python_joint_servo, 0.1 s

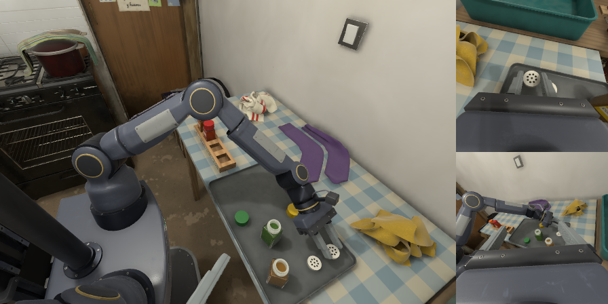R joints 32 -27 -13 125 57 75 86, 319 -266 1166, 71 64 -28, 60 -76 -24, 110. L joints -18 68 6 69 51 26 80, 606 -185 874, 24 -78 -58, -96 -29 0, 36. Torso joints 483. Base. Camera 264 -300 1453, 23 67 -70, 95 -32 1
right.servo_j([0.553, -0.467, -0.225, 2.180, 0.988, 1.314, 1.495])
right.gripper.move(0.110)
left.servo_j([-0.313, 1.185, 0.099, 1.206, 0.886, 0.458, 1.396])
left.gripper.move(0.036)
torso.move(0.483)
base.move(0.000, 0.000, 0.000)

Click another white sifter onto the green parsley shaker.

left.servo_j([-0.231, 1.014, 0.164, 1.405, 0.899, 0.479, 1.308])
left.gripper.move(0.026)
